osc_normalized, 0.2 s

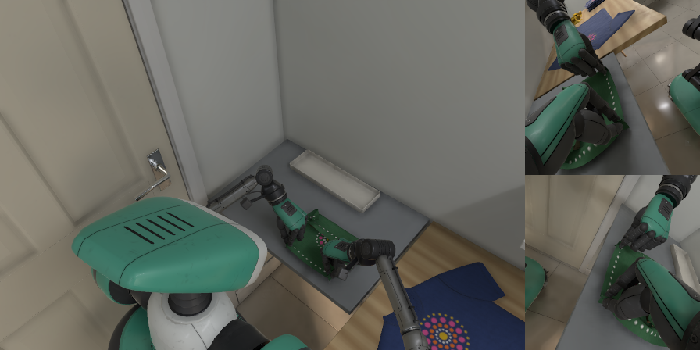R 451 -19 31, -12 5 -99, 8 100 4, 0, tips 16 37 125, 18 50 125, 6 44 68, -10 40 60, -21 40 55. L 451 131 33, -12 -5 -99, -7 100 -4, 0, tips 17 -37 125, 18 -50 125, 7 -43 70, -10 -41 62, -21 -40 56. Base. Camera -56 -398 1090, 44 54 -72, 70 -71 -10

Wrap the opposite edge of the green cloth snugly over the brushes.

[-0.001, 0.009, 0.078, -0.018, -0.012, 0.008, 1.00, -0.005, -0.041, 0.017, -0.006, 0.040, 0.022, 0.000, 0.000, -0.006, 0.000, 0.003, -0.008, -0.001, 0.001, -0.009, -0.003, -0.004, 0.073, 0.022, -0.009, -0.013, 0.99, 0.000, -0.008, 0.000, 0.000, 0.000, 0.000, 0.000, 0.000, -0.012, 0.000, 0.000, -0.016, -0.001, 0.000, -0.007, 0.000, 0.000, 0.000]
